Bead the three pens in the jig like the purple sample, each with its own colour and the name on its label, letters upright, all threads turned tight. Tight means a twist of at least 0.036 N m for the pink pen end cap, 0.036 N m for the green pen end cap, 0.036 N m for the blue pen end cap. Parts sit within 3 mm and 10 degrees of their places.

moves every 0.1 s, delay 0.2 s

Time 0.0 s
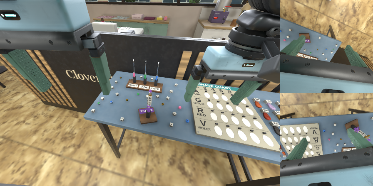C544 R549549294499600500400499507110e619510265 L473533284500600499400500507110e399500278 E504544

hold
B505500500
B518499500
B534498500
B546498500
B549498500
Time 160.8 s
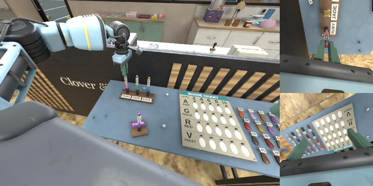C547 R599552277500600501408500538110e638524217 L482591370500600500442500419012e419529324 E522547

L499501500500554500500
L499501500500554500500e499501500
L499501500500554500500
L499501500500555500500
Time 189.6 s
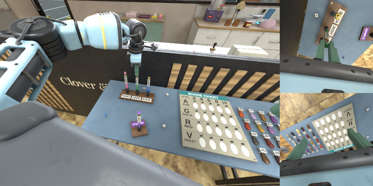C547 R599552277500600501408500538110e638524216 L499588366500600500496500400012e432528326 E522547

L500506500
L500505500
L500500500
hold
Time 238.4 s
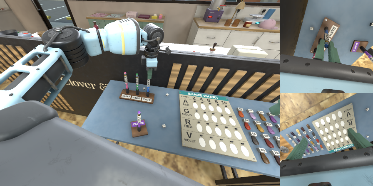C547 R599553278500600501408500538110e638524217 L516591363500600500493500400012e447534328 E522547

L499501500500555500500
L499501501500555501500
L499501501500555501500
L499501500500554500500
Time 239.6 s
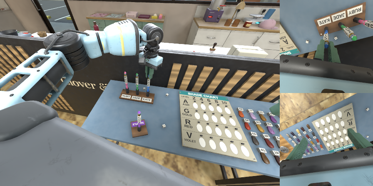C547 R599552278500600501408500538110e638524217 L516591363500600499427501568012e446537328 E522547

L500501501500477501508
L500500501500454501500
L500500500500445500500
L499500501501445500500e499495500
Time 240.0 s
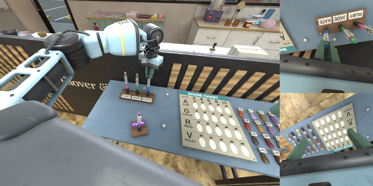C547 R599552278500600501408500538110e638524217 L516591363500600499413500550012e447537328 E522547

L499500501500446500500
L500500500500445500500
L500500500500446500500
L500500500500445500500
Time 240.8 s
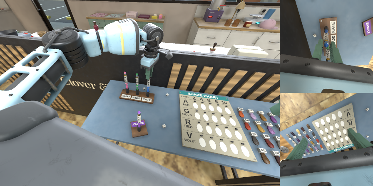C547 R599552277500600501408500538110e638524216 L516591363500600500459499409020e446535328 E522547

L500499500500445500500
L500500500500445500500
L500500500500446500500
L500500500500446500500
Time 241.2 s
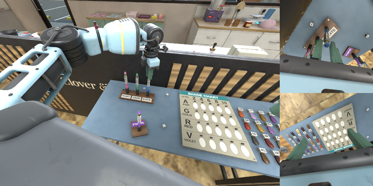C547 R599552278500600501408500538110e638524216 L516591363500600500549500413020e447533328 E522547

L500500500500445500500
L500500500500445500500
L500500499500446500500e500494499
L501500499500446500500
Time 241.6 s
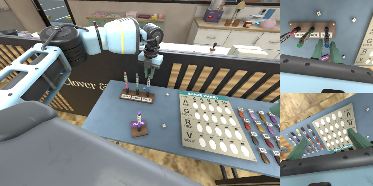C547 R599552278500600501408500538110e638524216 L516591363500600500595500468020e447533328 E522547

L500500500500446500500
L500500500500446500500
L500499500500445500500
L500500500500445500500
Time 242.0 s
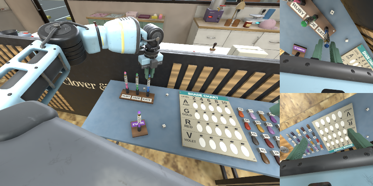C547 R599553278500600501408500538110e638524217 L516591363500600500588500548020e447531327 E522547

L500500500500446500500e502494499
L500500500499454500489
L500500500500491500500
L500501500500532500500
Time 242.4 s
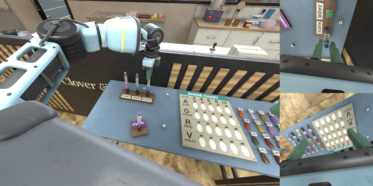C547 R599553278500600501408500538110e638524216 L516591363500600500525500597020e447529327 E522547

L500500500500551500500
L500501500500555500500
L500501500500555500500
L500501500500554500500
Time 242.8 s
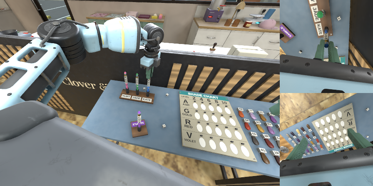C547 R599553278500600501408500538110e638524216 L516591363500600500573500568012e447531327 E522547

L500501500500555500500
L499501500500555500500
L499501500500554500500e499499500
L500501500500554500500
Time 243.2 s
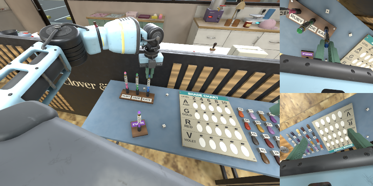C547 R599553278500600501408500538110e638524216 L516591363500600500600500491012e447533328 E522547

L500502500500555500500
L499502500500554500500
L499501500500554500500
L499501500500555500500
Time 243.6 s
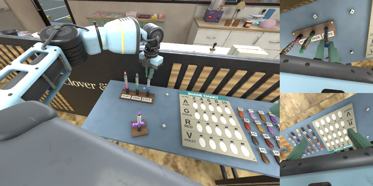C547 R599552278500600501408500538110e638524217 L516591363500600500561500421012e447533328 E522547

L499501500500555500500
L499501500500554500500
L499501500500554500500
L499501500500554500500
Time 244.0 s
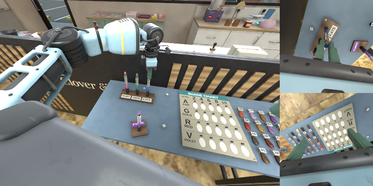C547 R599552278500600501408500538110e638524216 L516591363500600500493500400012e447534328 E522547

L500501500500555500500
L500502500500555500500e500499500
L500502500500555500500
L500501500500554500500
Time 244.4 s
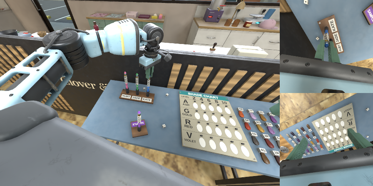C547 R599552277500600501408500538110e638524216 L516591363500600499421500438012e447536328 E522547

L500501500500554500500
L499502500500555500500
L499502500500555500500
L499501500500551500500
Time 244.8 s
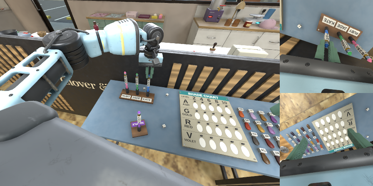C547 R599552277500600501408500538110e638524216 L516591363500600499401500516012e447536328 E522547

L500501500500532500500
hold
hold
hold
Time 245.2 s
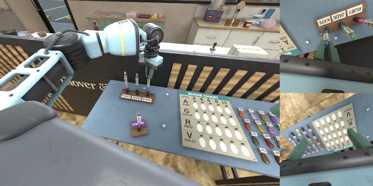C547 R599552277500600501408500538110e638524216 L516591363500600499428500569012e447537328 E522547

L499501500500477500508
L499501500500453500500
L500501500500445500500e500495499
L501500500500445500500
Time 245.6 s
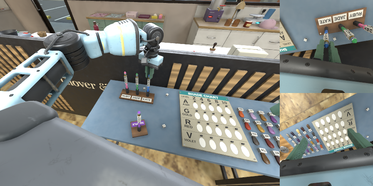C547 R599552277500600501408500538110e638524216 L516591363500600499413500550020e446537328 E522547

L500499500500446500500
L500501500500446500500
L500500500500445500500
L500500500500445500500
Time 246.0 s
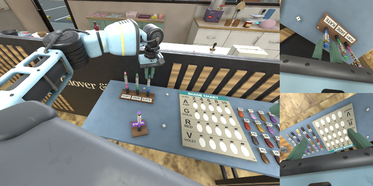C547 R599553278500600501408500538110e638524217 L516592363500600500405500470020e447536328 E522547

L500499500500446500500
L500499500500446500500
L500500500500445500500e500495500
L500500500500445500500
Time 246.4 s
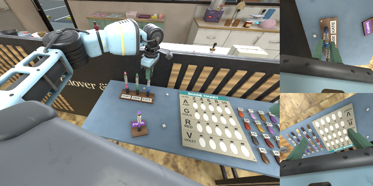C547 R599553278500600501408500538110e638524217 L516592363500600500459499409020e447536328 E522547

L501500499500445500500
L500499500500446500500
L500500500500446500500
L500500500500445500500
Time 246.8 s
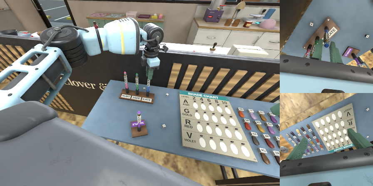C547 R599552277500600501408500538110e638524216 L516591363500600500540500408020e447534328 E522547

L500500500500446500500
L500500500500446500500e501494499
L500500500500445500500
L500500500500445500500
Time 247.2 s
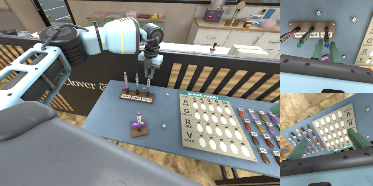C547 R599552277500600501408500538110e638524216 L516591363500600500595500467020e447533328 E522547

L500501500500445500500
L500500500500445500500
L500500499500446500500
L500500500500445500500
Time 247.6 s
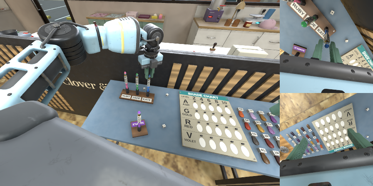C547 R599552277500600501408500538110e638524216 L516591363500600500582500557020e447531327 E522547

L500500500500446500500e502493499
L500500500499453500490
L500499500500491500500
L500500500500532500500
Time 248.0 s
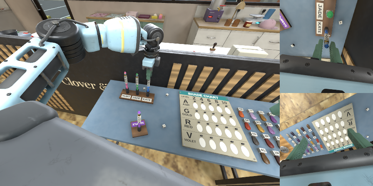C547 R599552277500600501408500538110e638524216 L516591363500600500525500597019e447529327 E522547

L500500500500551500500
L500500500500555500497
L500500499500555500497
L500500499500555500497
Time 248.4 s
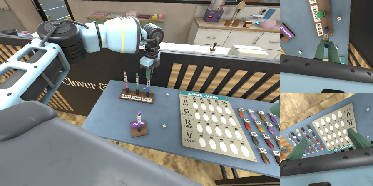C547 R599552277500600501408500538110e638524216 L516591363500600500565500576012e447530327 E522547

L500500500500555500500
L500501500500554500500
L499501499500554500500e499500500
L499501499500555500500
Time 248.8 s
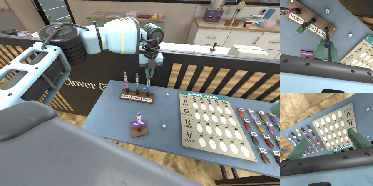C547 R599552277500600501408500538110e638524216 L516591363500600500600500503012e447532327 E522547

L500501500500555500500
L499501500500554500500
L499501499500555500500
L499501500500555500500
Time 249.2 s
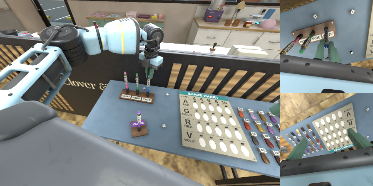C547 R599552278500600501408500538110e638524216 L516592363500600500569500428012e447533328 E522547

L499501500500555500500
L499501500500554500500
L499501500500555501500
L499501500500555501500
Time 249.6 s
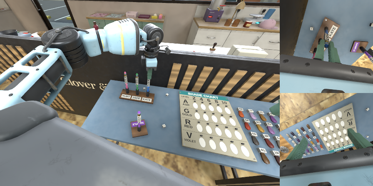C547 R599552278500600501408500538110e638524217 L516592363500600500494500400012e446535328 E522547

L499501500500554500500e500499500
L499501500500554500500
L499501500500555500500
L499501500500555500500
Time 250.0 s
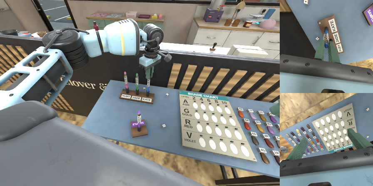C547 R599553278500600501408500538110e638524217 L516592363500600500422500438012e447536328 E522547

L499501500500555500500
L500501500500555500500
L500501500500555501500
L499501500500550501500
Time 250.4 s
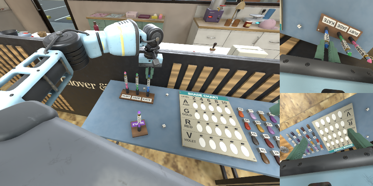C547 R599553278500600501408500538110e638524217 L516592363500600500401500516012e446537328 E522547

L499501500500531500500
L500501500500511500500
hold
hold
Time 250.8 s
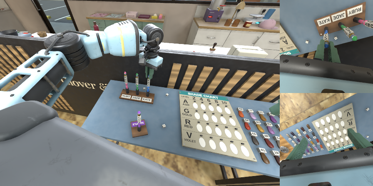C547 R599553278500600501408500538110e638524217 L516592363500600500427500568012e446538328 E522547

L500501500500478500508
L500500500500456500500e500496500
L500499500500449500500
L500499500500449500500
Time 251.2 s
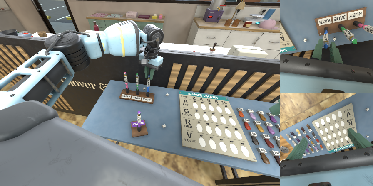C547 R599553278500600501408500538110e638524216 L516592363500600500414500551020e447538328 E522547

L500500500500449500500
L500500500500449500500
L501500500500449500500
L501500500500449500500e500496499
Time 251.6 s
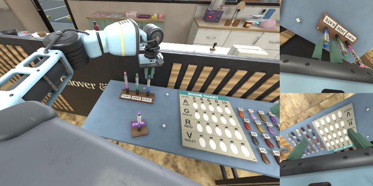C547 R599552277500600501408500538110e638524216 L516592363500600500403499475020e447536328 E522547

L500500500500449500500
L500499500500449500500
L500500500500449500500
L500500500500449500500
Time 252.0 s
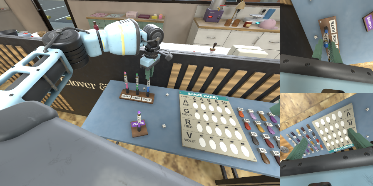C547 R599552277500600501408500538110e638524216 L516592363499600499448499415020e447535328 E522547

L500500500500449500500
L500499500501449500500
L500500500501449500500e500494499
L500500500500456500489
